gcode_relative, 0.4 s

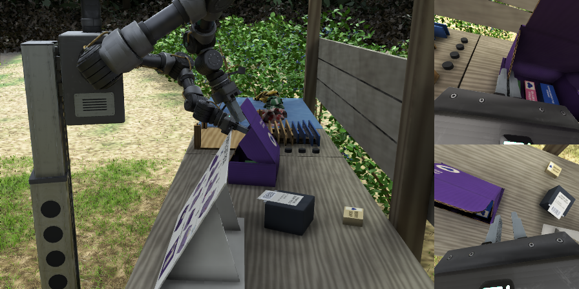R 505 -165 246, 46 -18 -87, 11 -96 25, 22. L 630 73 130, 84 -38 -38, -41 -91 1, 2. Base. Camera 68 -1573 562, 24 93 -27, 97 -25 1

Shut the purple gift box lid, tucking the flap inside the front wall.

T1 G91 G1 X25.0 Y-2.6 Z39.3 A-11.1 B15.4 C33.4 S31.9
T2 G91 G1 X0.0 Y0.0 Z0.0 A0.0 B0.0 C0.0 S0.5
